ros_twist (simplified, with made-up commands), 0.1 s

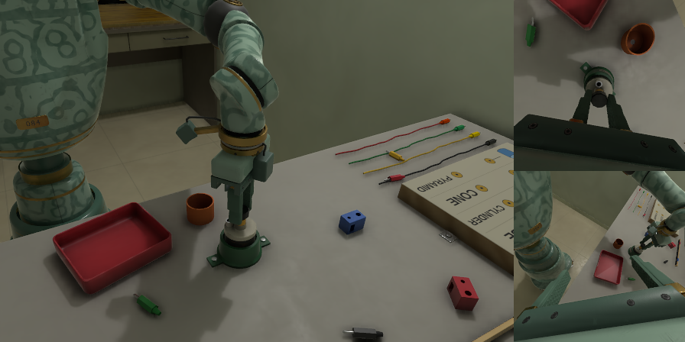R 435 -84 294, -19 72 -66, 72 56 41, 110. L 599 255 95, -1 1 -100, -58 81 1, 27. Base. Camera 1016 7 484, -70 46 -54, 52 85 5

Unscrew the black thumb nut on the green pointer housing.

right_twist: {linear: {x: 0.000, y: 0.000, z: 0.000}, angular: {x: 0.00, y: 0.00, z: 0.00}}
right_gripper: {position: 0.110}
left_twist: {linear: {x: 0.003, y: 0.001, z: 0.007}, angular: {x: 0.01, y: 0.01, z: 2.02}}
left_gripper: {position: 0.000}
cmd_vel: {linear: {x: 0.000, y: 0.000}, angular: {z: 0.00}}
